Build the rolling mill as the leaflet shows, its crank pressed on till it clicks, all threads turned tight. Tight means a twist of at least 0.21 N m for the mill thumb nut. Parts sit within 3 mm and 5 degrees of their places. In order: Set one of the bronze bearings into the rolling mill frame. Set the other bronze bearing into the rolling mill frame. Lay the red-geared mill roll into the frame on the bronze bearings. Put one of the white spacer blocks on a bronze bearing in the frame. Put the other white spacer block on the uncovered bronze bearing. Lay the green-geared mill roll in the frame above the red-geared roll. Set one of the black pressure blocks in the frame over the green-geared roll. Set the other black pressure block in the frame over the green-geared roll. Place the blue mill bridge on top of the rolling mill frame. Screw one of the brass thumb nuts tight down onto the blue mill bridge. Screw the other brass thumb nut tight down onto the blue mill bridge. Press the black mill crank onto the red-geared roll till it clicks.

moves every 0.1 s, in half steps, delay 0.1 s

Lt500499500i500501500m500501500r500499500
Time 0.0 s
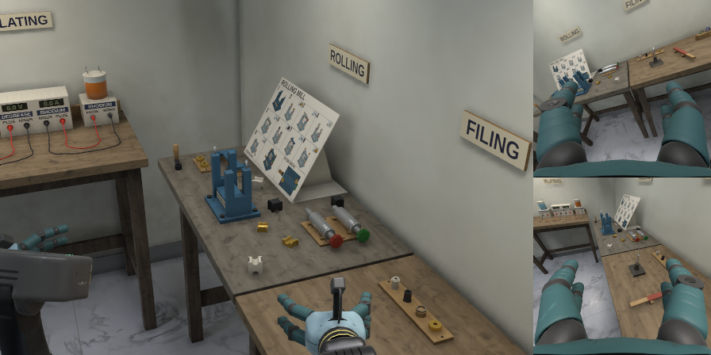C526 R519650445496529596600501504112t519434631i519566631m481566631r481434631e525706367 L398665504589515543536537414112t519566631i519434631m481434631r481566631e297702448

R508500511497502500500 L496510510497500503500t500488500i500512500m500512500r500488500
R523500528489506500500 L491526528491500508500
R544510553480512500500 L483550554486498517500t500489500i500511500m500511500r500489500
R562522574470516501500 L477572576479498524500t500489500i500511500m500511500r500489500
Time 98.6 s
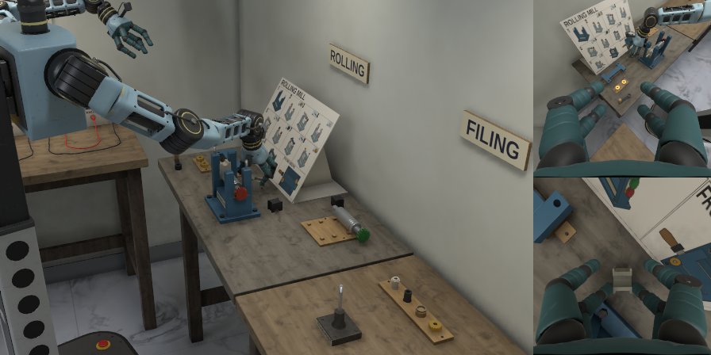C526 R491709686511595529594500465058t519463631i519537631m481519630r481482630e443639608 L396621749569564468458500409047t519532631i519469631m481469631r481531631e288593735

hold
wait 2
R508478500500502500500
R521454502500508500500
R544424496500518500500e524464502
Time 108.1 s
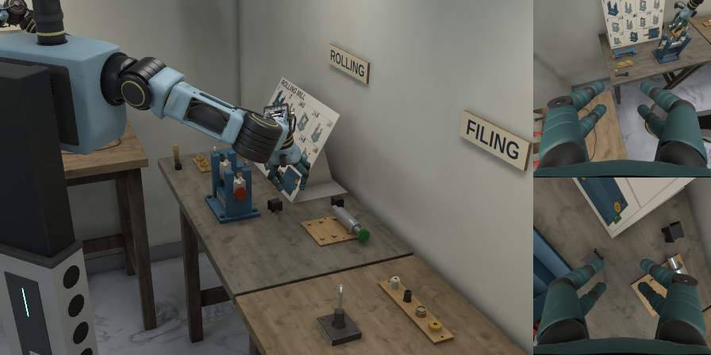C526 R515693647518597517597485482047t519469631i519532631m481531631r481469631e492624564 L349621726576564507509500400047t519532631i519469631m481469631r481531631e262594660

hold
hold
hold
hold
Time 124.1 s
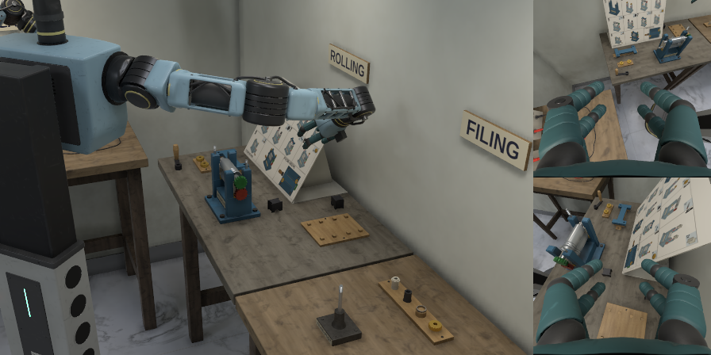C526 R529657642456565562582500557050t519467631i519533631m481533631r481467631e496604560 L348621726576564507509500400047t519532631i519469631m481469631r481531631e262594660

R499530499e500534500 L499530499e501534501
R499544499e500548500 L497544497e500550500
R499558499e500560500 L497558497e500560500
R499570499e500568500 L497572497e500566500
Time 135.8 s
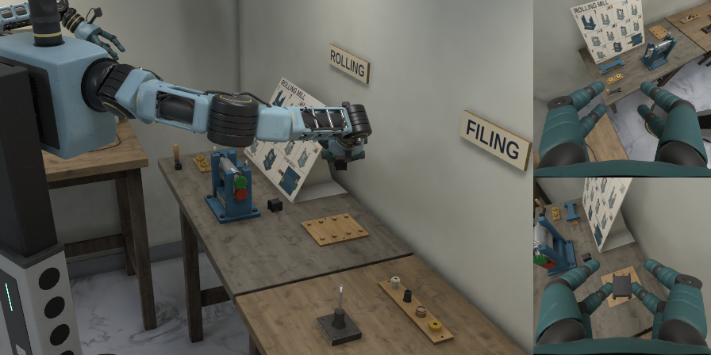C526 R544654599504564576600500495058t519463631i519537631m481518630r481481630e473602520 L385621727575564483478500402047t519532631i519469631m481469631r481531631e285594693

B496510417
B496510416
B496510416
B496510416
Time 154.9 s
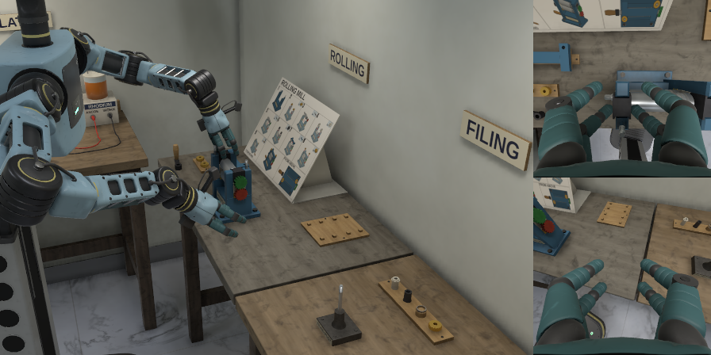C526 R475674558561564546560500420047t519469631i519532631m481531631r481469631e397612476 L468677670530595512535501406048t519532631i519468631m481479631r481520631e393628714

L498438524494480500500m500502499r500497499
L498442549490460501500m500498500r500502500
L498466583484440501500m500489500r500511500
L500492613482426501500r500512501
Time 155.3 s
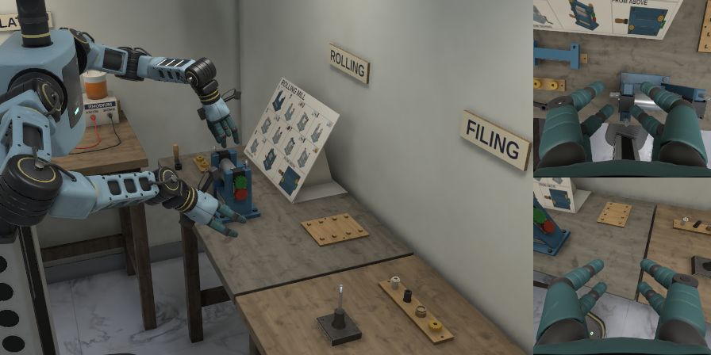C526 R475674558561564546560500420047t519469631i519532631m481531631r481469631e397612476 L468669676528595513550497413046t519531631i519469631m481478631r481521630e392625716

L498516632480416503500
L498532637479414501500
L498546637479412501500m500498500r500503500
L498554634479412501500
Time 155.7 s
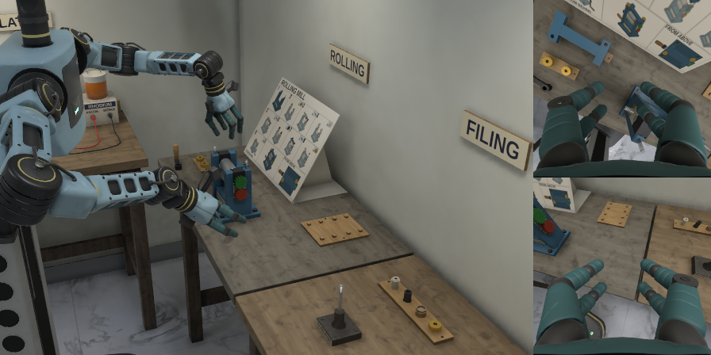C526 R475674558561564546560500420047t519469631i519532631m481531631r481469631e397612476 L468673696521597512583490445046t519531631i519469631m481470631r481530631e386623719

L498564632479412501500
L498570629480412503500
L498578623480412503500
L498584615482414501500
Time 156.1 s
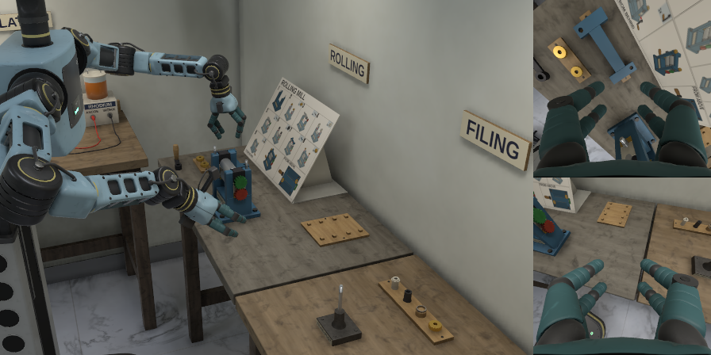C526 R475674558561564546560500420047t519469631i519532631m481531631r481469631e397612476 L468683717514599509599487490046t519531631i519469631m481469631r481531631e384624719

L497586593483422500500
L497582568486434500500
L497574542490452501500
L497562523494470500500
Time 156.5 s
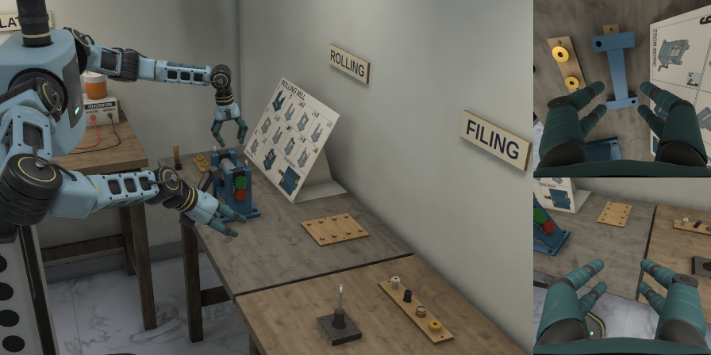C526 R475674558561564546560500420047t519469631i519532631m481531631r481469631e397612476 L468696729510599504595489529046t519531631i519469631m481469631r481531631e387628716

L499542507
hold
hold
hold
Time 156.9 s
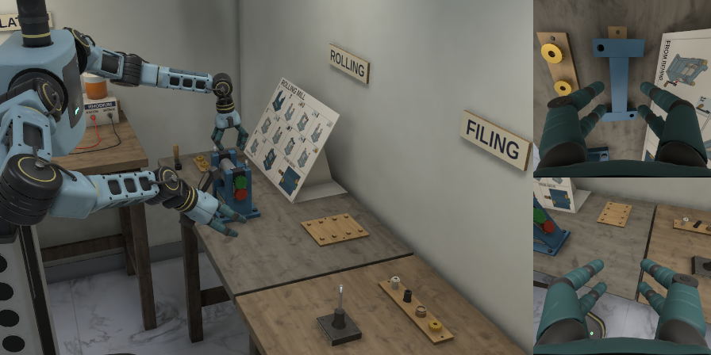C526 R475674558561564546560500420047t519469631i519532631m481531631r481469631e397612476 L468702731510599504593489535046t519531631i519469631m481469631r481531631e389630715

L499500499
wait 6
L497498497
hold
hold
L499498499
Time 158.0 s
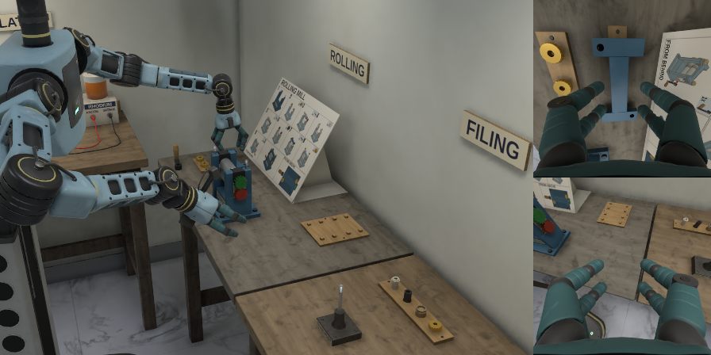C526 R475674558561564546560500420047t519469631i519532631m481531631r481469631e397612476 L468702730510599504593489535046t519531631i519469631m481469631r481531631e388630715

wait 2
L499514499
L496528499500498500500
L496540499
L496542499
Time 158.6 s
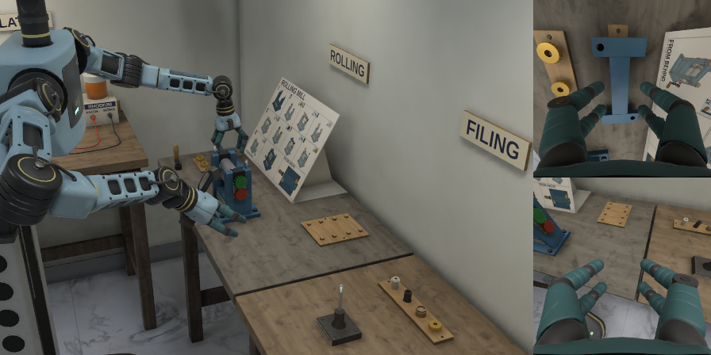C526 R475674558561564546560500420047t519469631i519532631m481531631r481469631e397612476 L468705730510599504593489535046t519531631i519469631m481469631r481531631e389631714

L497540500
L497534500
L499522499
hold
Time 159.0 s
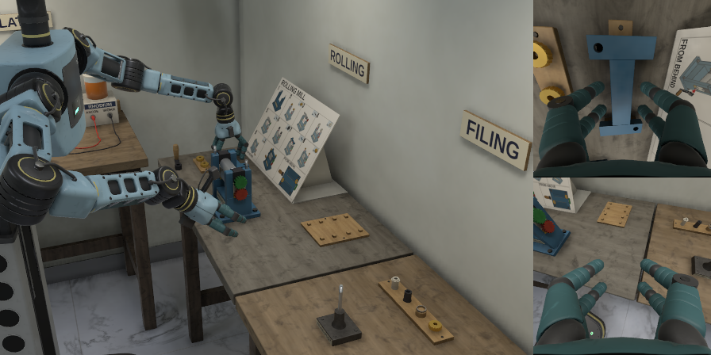C526 R475674558561564546560500420047t519469631i519532631m481531631r481469631e397612476 L468711730510599504593489536046t519531631i519469631m481469631r481531631e391633712

L499504499500500500500
hold
hold
hold
Lt500495499i500505499m500505500r500495500
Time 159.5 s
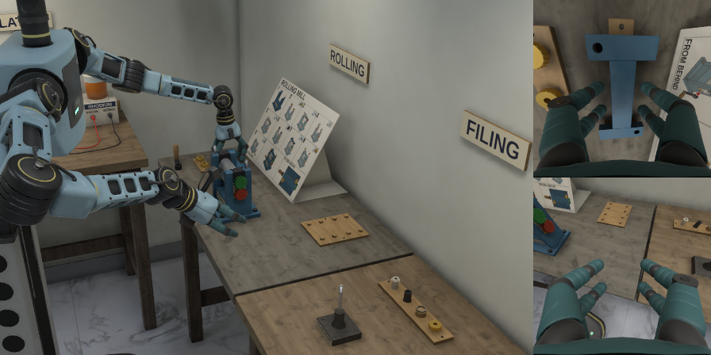C526 R475674558561564546560500420047t519469631i519532631m481531631r481469631e397612476 L468711730510599504593490536046t519531631i519469631m481469631r481531631e391634712

hold
Lt500495500i500505500
Lt500496500i500505500m500505500r500495500
Lt500496500i500504500m500504500r500495500
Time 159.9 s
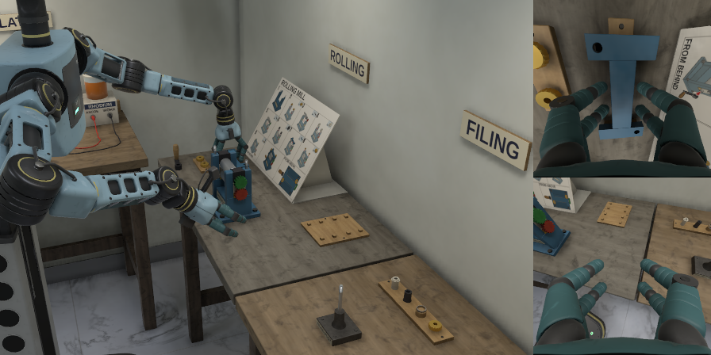C526 R475674558561564546560500420047t519469631i519532631m481531631r481469631e397612476 L468711730510599504593490536036t519526631i519474631m481474631r481526631e391634712

Lt500495500i500505500m500504500r500495500
Lt500496500i500505500m500504500r500495500
Lt500496500m500504500r500495500
Lt500501500i500499500m500499500r500495500
Lt500492497i500512496m500512496r500488496
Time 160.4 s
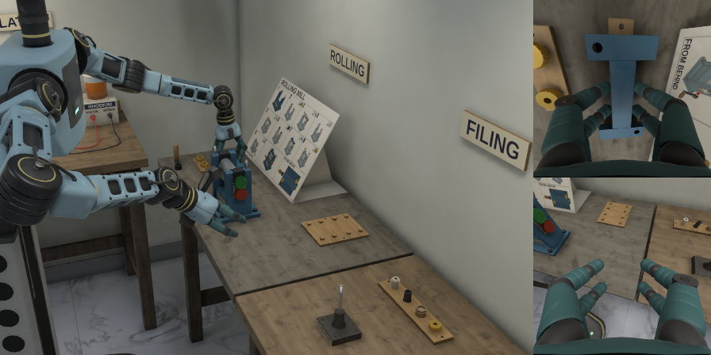C526 R475674558561564546560500420047t519469631i519532631m481531631r481469631e397612476 L468711730510599504593490536026t519521630i519479631m481478631r481520631e391634712

Lt500484494i500525490m500525490r500476490
Lt500477490i500535482m500535482r500467482
Lm500533483
Li500533483
Lm500532484
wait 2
L497478500
L497456497
L499418493
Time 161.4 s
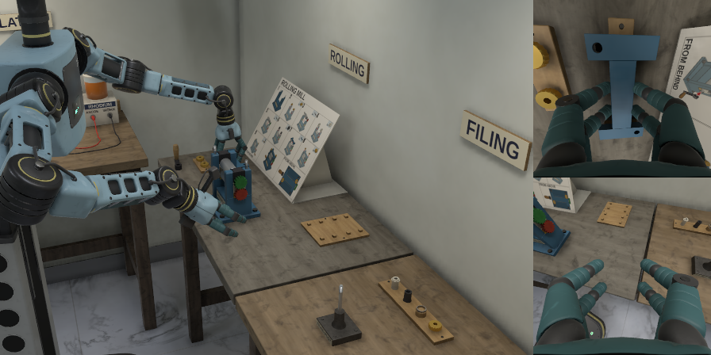C526 R475674558561564546560500420047t519469631i519532631m481531631r481469631e397612476 L468711730509599503593490536024t519520630i519480630m481480630r481519631e390633712

L501390484
L506366466
L512360446
L517366424
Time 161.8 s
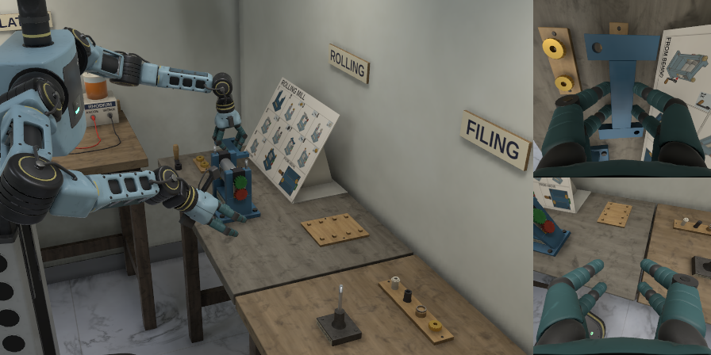C526 R475674558561564546560500420047t519469631i519532631m481531631r481469631e397612476 L468695728510599504593489536024t519520630i519480631m481480630r481519631e387627717

L522382405
L527398388
L530412377
L533428369e557514463
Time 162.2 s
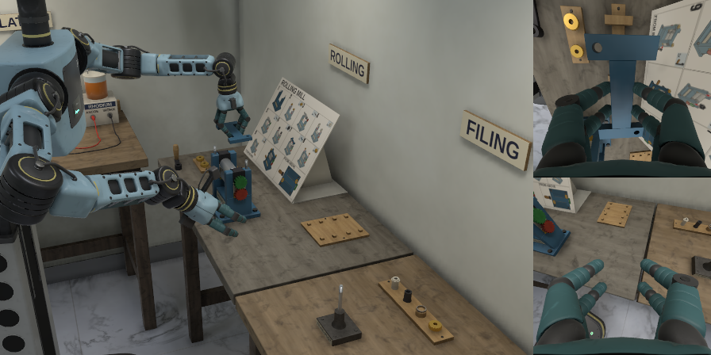C526 R475674558561564546560500420047t519469631i519532631m481531631r481469631e397612476 L472678713510599504593489536024t519520630i519480631m481480630r481519631e391625716

L535440362e565516455
L536454357
L536462354
L536472357
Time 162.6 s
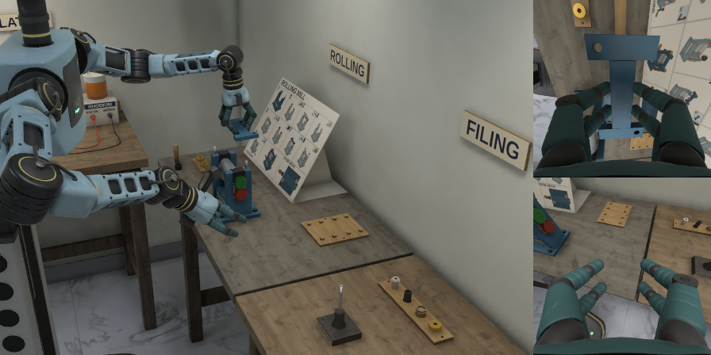C526 R475674558561564546560500420047t519469631i519532631m481531631r481469631e397612476 L478670692510599504593490536024t519520630i519480631m481480630r481519631e401627709

L533478363500502500500
L527484383
L520488407
L512492441
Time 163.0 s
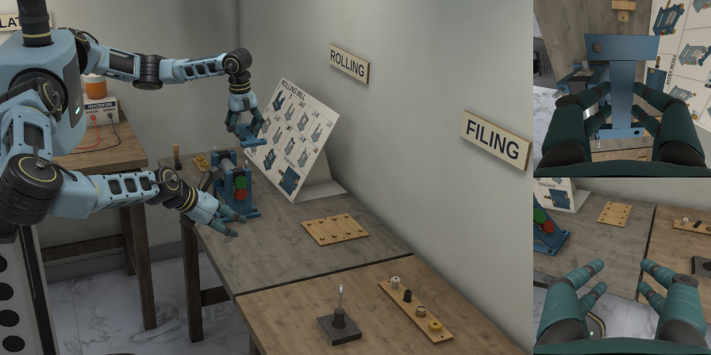C526 R475674558561564546560500420047t519469631i519532631m481531631r481469631e397612476 L483667672509599504593490535024t519520630i519480631m481480630r481519631e410628700

hold
hold
hold
hold
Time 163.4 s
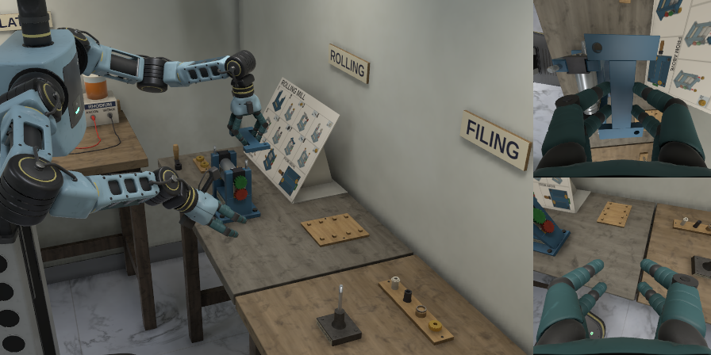C526 R475674558561564546560500420047t519469631i519532631m481531631r481469631e397612476 L485667666509599504593490535024t519520630i519480631m481480630r481519631e412629698

hold
hold
Lt500480492m500533483r500468483
hold
L496496501
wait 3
L472496480
L449498457499498501500
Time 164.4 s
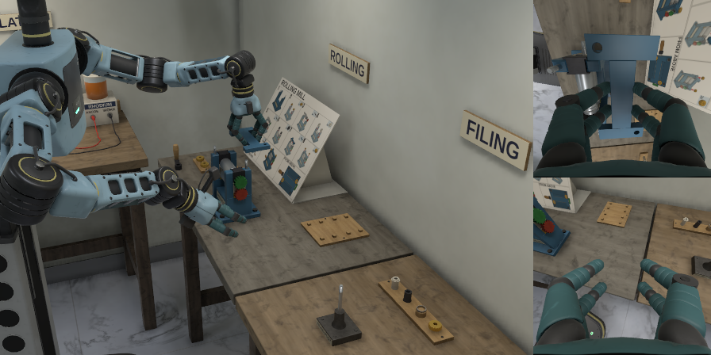C526 R475674558561564546560500420047t519469631i519532631m481531631r481469631e397612476 L485667667510599504593490535024t519520630i519480630m481480630r481519631e412629698

L432500443
L432500440e487508507
L444502449e490504507
L456504462e496502504
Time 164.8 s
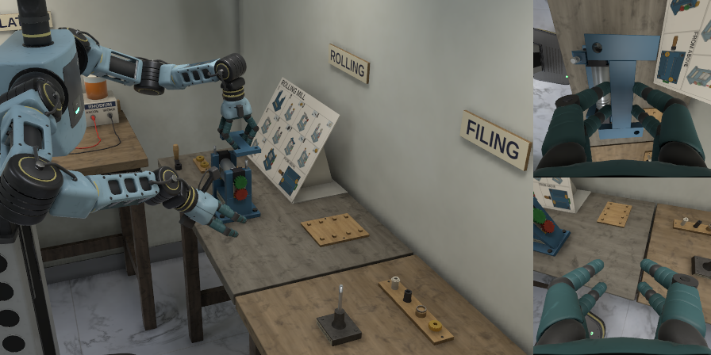C526 R475674558561564546560500420047t519469631i519532631m481531631r481469631e397612476 L476667659509599504593490536024t519520630i519480631m481480630r481519631e409631699

L470510476e496504501
L480514486
L490514493
L494514497
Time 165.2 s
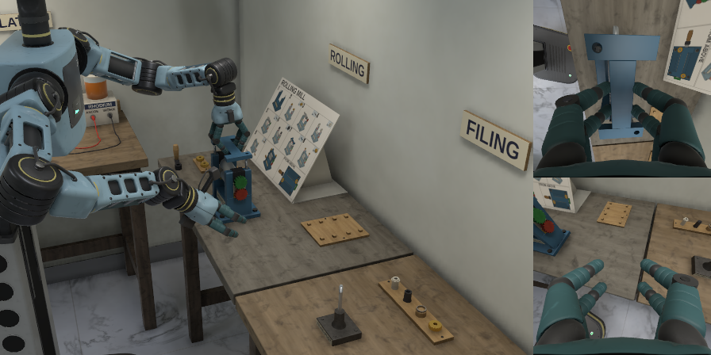C526 R475674558561564546560500420047t519469631i519532631m481531631r481469631e397612476 L471670655509600504593490536024t519520630i519480631m481480630r481519631e408632700

L496508499
hold
hold
hold
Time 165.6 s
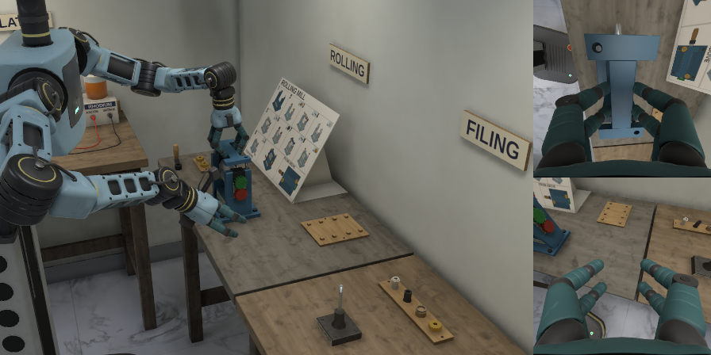C526 R475674558561564546560500420047t519469631i519532631m481531631r481469631e397612476 L471672654509600503593491536024t519520630i519480631m481480630r481519631e408632700

hold
L497506500
L497518500501500501500
L497526500
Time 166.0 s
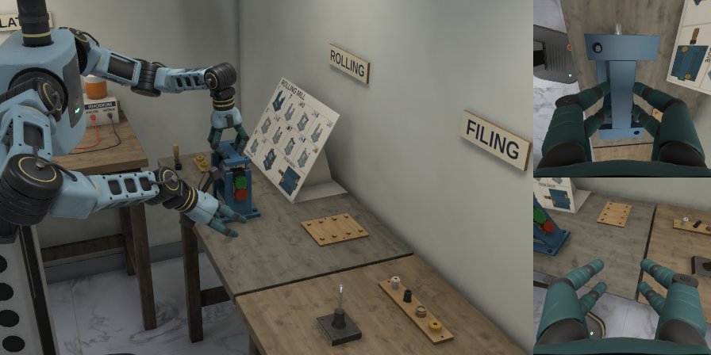C526 R475674558561564546560500420047t519469631i519532631m481531631r481469631e397612476 L471673654509600503593491536024t519520630i519480631m481480630r481519631e408633699

L497526500
L496518501
hold
hold
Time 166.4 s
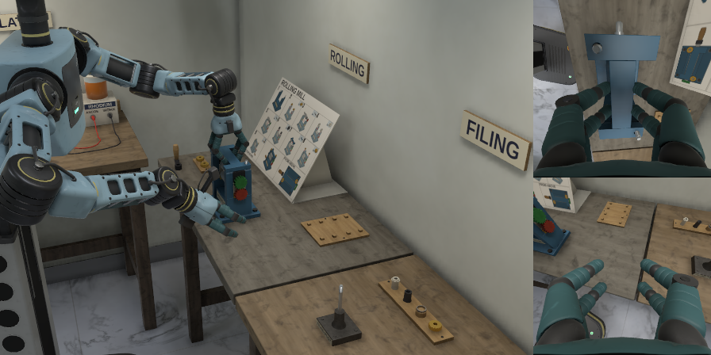C526 R475674558561564546560500420047t519469631i519532631m481531631r481469631e397612476 L471677654508600504593491536024t519520630i519480630m481480630r481519631e407634699

hold
hold
L497496500
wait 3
L497496500500500500500
hold
hold
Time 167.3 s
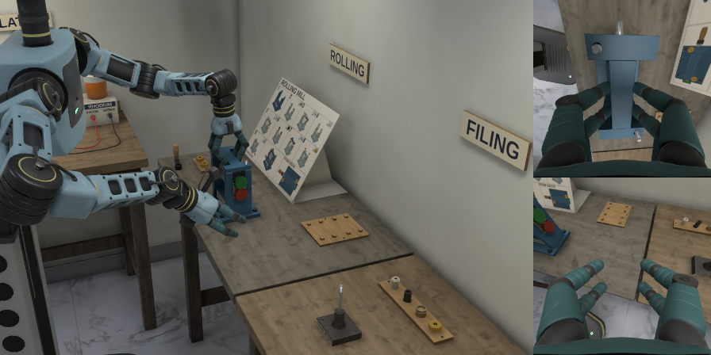C526 R475674558561564546560500420047t519469631i519532631m481531631r481469631e397612476 L471677654508600503593492536024t519520630i519480630m481480630r481519631e407634699

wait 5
L497498500t500484494i500528487m500527487r500473487
Lt500494498i500511496m500511496r500489496
Lt500501500i500499500m500499500r500501500
Lt500503500i500497500m500497500r500503500
Lt500504500i500495500m500495500r500504500
Lt500509500i500491500m500492500r500509500
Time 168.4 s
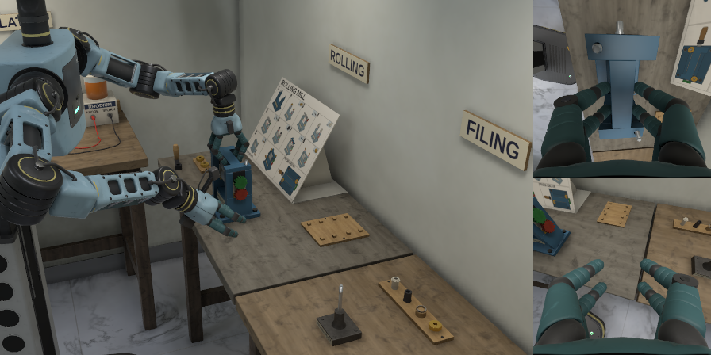C526 R475674558561564546560500420047t519469631i519532631m481531631r481469631e397612476 L471676654508600504593491536030t519523630i519477631m481477631r481523631e407634699

Lt500508501r500509500
Lt500505501i500495500r500506500
hold
hold
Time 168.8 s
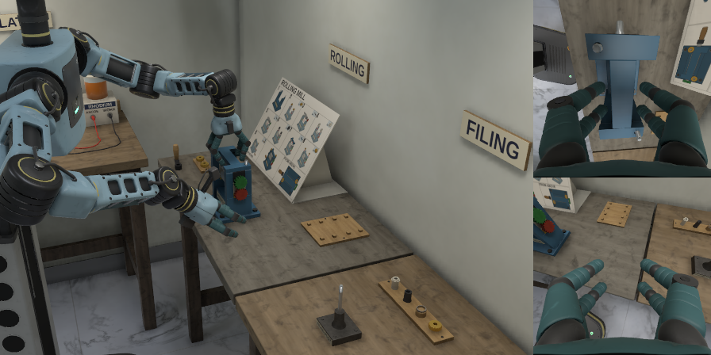C526 R475674558561564546560500420047t519469631i519532631m481531631r481469631e397612476 L471676654508600504593491536044t519530631i519470631m481470631r481530631e407634699

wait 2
L497498503
L497480503
L497458508
L489438531
L477428559499500501500e483456548
L464440592e460450568
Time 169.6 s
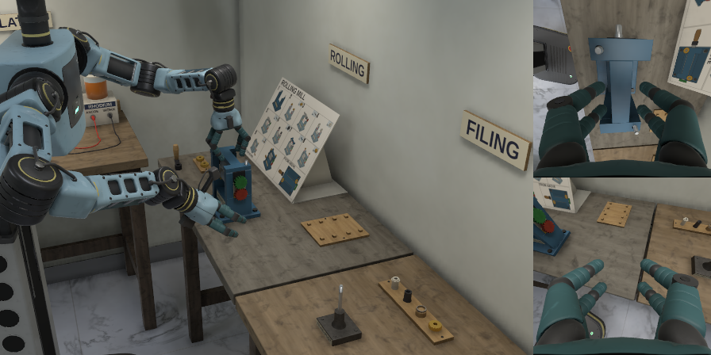C526 R475674558561564546560500420047t519469631i519532631m481531631r481469631e397612476 L470670656508600504593491536044t519530631i519470631m481470631r481530631e407631702

L456458614499500504500
L450482628
L447500631499500504500
L447514631499500504500
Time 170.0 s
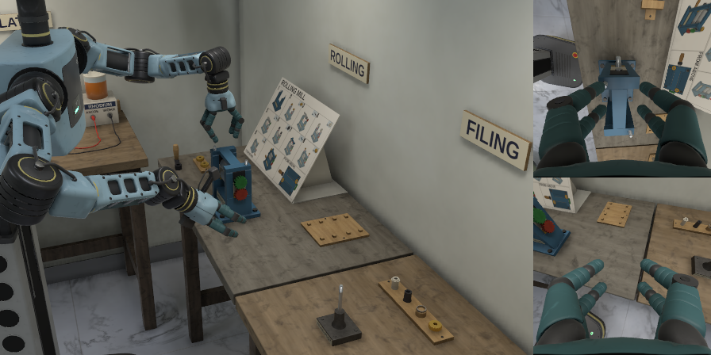C526 R475674558561564546560500420047t519469631i519532631m481531631r481469631e397612476 L464664673507600503593493536044t519530631i519470631m481470631r481530631e396624714

L449526630499500504500
L450536628499500504500
L451546624499500504500
L453560620499500504500
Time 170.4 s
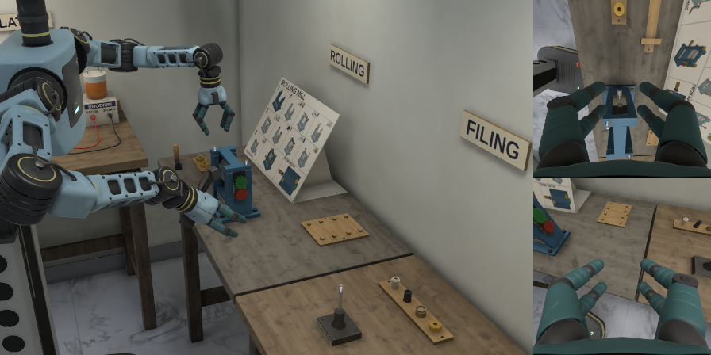C526 R475674558561564546560500420047t519469631i519532631m481531631r481469631e397612476 L457669693505600501593495536044t519530631i519470631m481470631r481530631e382618722

L456572612
L460588602500500503500
L464600589501500504500
L473610569501500504500
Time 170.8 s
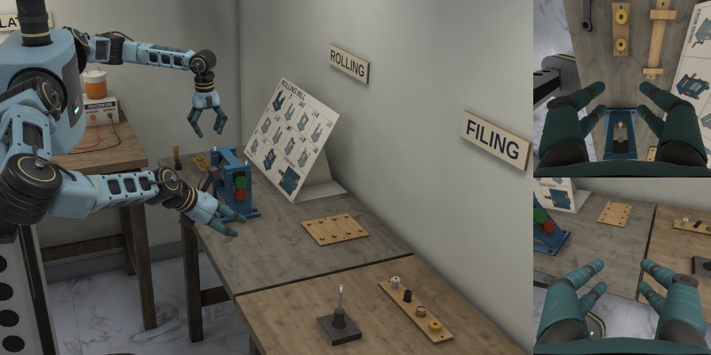C526 R475674558561564546560500420047t519469631i519532631m481531631r481469631e397612476 L450680710502600500593498536044t519530631i519470631m481470631r481530631e374615724

L479614549500500503500
L486602528
L491584514
L496554504
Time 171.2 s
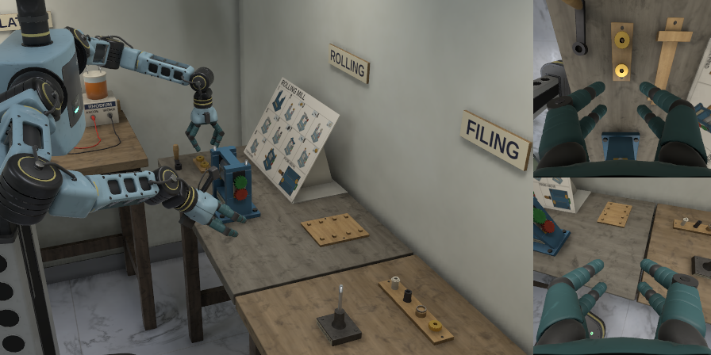C526 R475674558561564546560500420047t519469631i519532631m481531631r481469631e397612476 L447697719500600500593500536044t519530631i519470631m481470631r481530631e374620723

hold
hold
hold
hold
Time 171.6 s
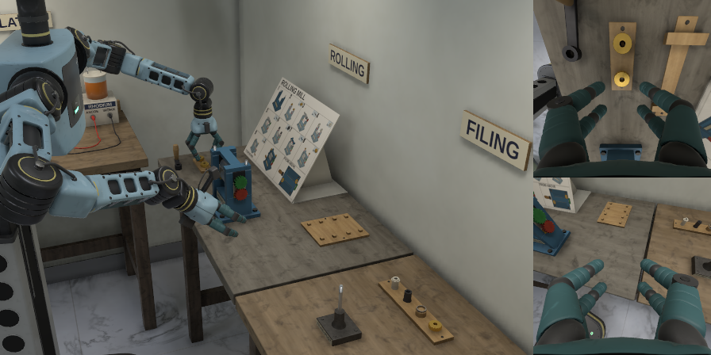C526 R475674558561564546560500420047t519469631i519532631m481531631r481469631e397612476 L447702719501600500593499536044t519530631i519470631m481470631r481530631e374621723

hold
hold
hold
L500498497
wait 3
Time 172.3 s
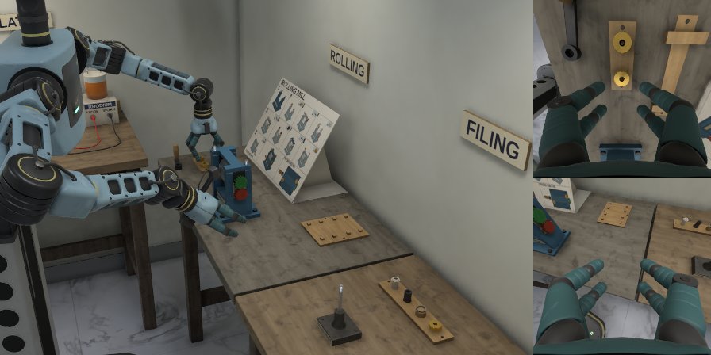C526 R475674558561564546560500420047t519469631i519532631m481531631r481469631e397612476 L447702719501600500593499536044t519530631i519470631m481470631r481530631e375621722

hold
L500514497
L499528496500500503500
L499540496
L499544496
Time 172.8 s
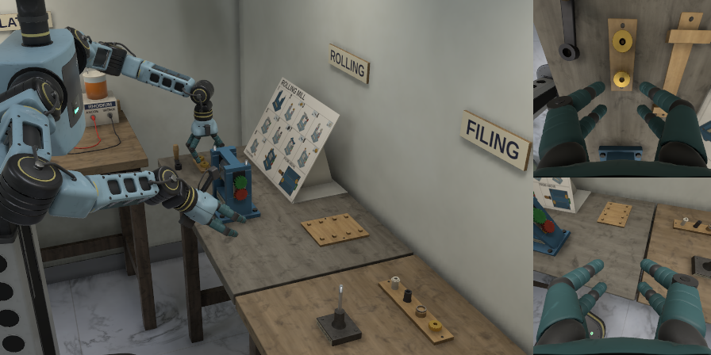C526 R475674558561564546560500420047t519469631i519532631m481531631r481469631e397612476 L447706718500600500593500536044t519530631i519470631m481470631r481530631e376623722

L500540497
L499536499
hold
L497512500
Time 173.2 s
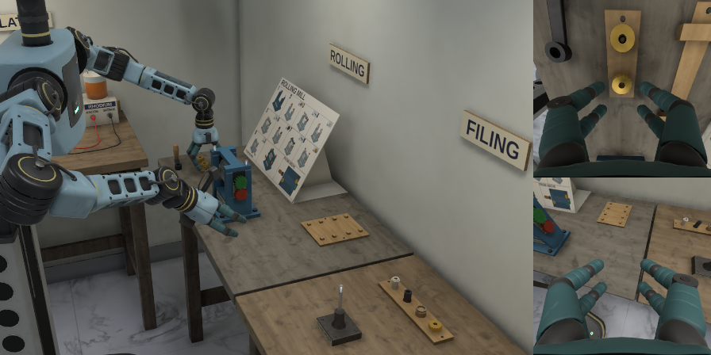C526 R475674558561564546560500420047t519469631i519532631m481531631r481469631e397612476 L447712718499600500593501536044t519530631i519470631m481470631r481530631e377626720

hold
hold
hold
Lt500494500i500505500m500505500r500495500
Lt500488500i500511500m500511500r500488500
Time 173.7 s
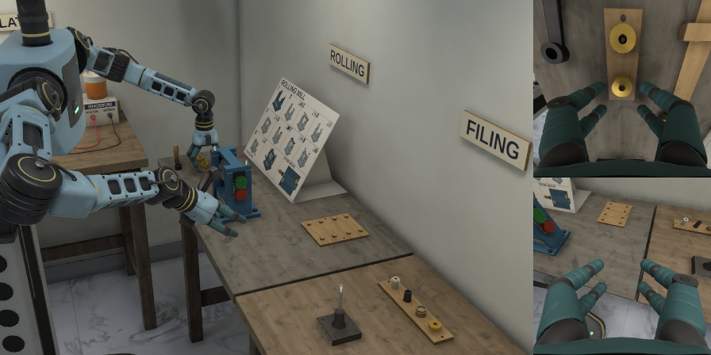C526 R475674558561564546560500420047t519469631i519532631m481531631r481469631e397612476 L447712718499600500593501536043t519529631i519470631m481470631r481530631e377627720

Lt500488500i500512500m500511500
Lt500495500i500510500m500511500r500490500
Lt500495500i500504500m500504500r500496500
Lt500500499i500499500m500504501r500497501
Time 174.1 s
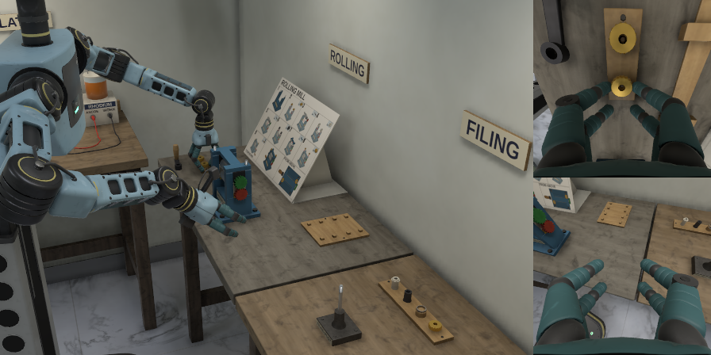C526 R475674558561564546560500420047t519469631i519532631m481531631r481469631e397612476 L447712718499600500593501536025t519520631i519479631m481482631r481518631e377627720

L499500499t500493498i500509497m500506498r500493498
Lt500487495i500520493m500516494r500483493
Lt500482493i500528488m500522489r500477488
Lr500482490
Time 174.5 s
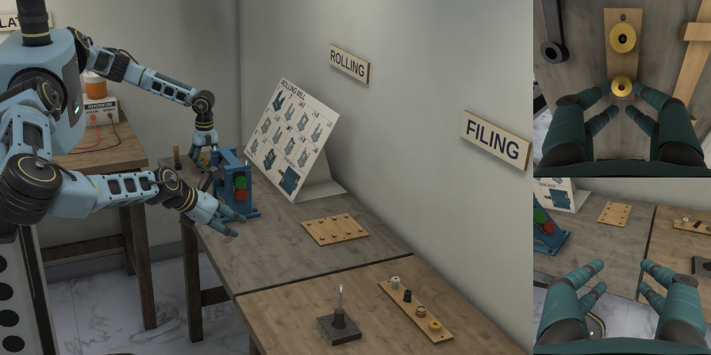C526 R475674558561564546560500420047t519469631i519532631m481531631r481469631e397612476 L447712718499600500593501536022t519518630i519480631m481493627r481506627e377627720

Lt500482493i500527488r500488494
Lm500512494
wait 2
L499476499500498500500
L500452497500494500500
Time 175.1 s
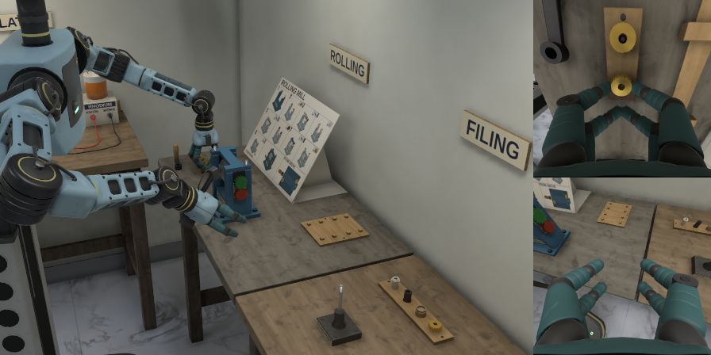C526 R475674558561564546560500420047t519469631i519532631m481531631r481469631e397612476 L447712718499600500593501536021t519518630i519481631m481494627r481505626e377627720

L504426487500478500500
L507412476500460500500
L517400455500442500500
L526394438500430500500
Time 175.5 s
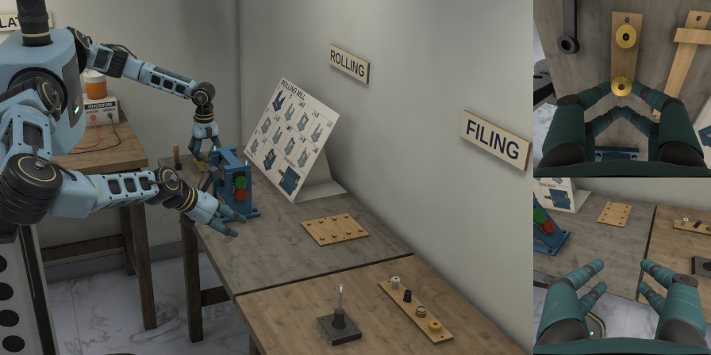C526 R475674558561564546560500420047t519469631i519532631m481531631r481469631e397612476 L448702716500600500588500547021t519517630i519481631m481494627r481505626e376622722

L533392422500424500500
L537392412499420501500
L539396405497418500500
L540400401497418500500
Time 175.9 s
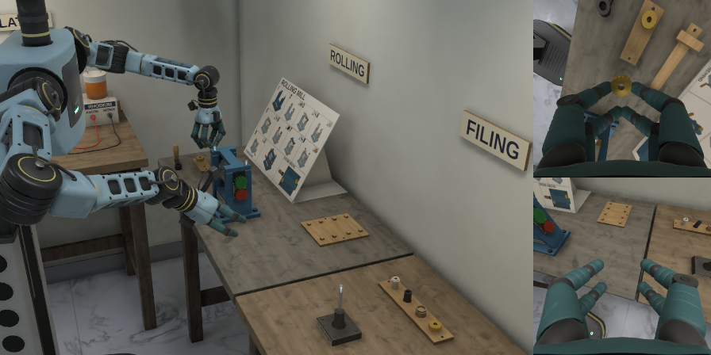C526 R475674558561564546560500420047t519469631i519532631m481531631r481469631e397612476 L453685704500600500562500578021t519517630i519480631m481494627r481505626e380622721

L541404397500418500500
L543410396500418500500
L546416393500418500500
L546426390499418501500e589508451
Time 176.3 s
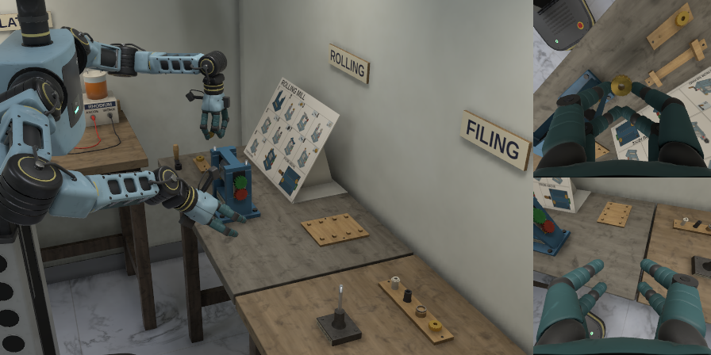C526 R475674558561564546560500420047t519469631i519532631m481531631r481469631e397612476 L460671689500600500523500597021t519517630i519481631m481494627r481505626e391625716

L543448396499424501500e584494454
L537474410500434500500e569490459
L526502435500452500500
L514522460499468499500
